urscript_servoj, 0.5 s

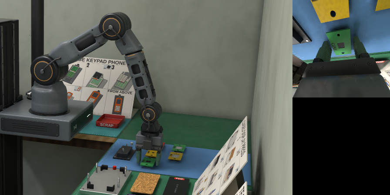R joints 4 48 112 0 20 -94, 465 -29 20, 0 0 -100, 100 -1 0, 63. Torso joints 567. Base. Camera 742 -1734 692, -17 96 -24, 98 18 5
servoj([0.0716, 0.8388, 1.9511, 0.0082, 0.3523, -1.6409])
rq_move(85)
set_torso([0.567])
set_base([0.000, 0.000, 0.0000])

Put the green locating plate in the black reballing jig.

rq_move(112)
set_base([0.000, 0.000, -0.0003])
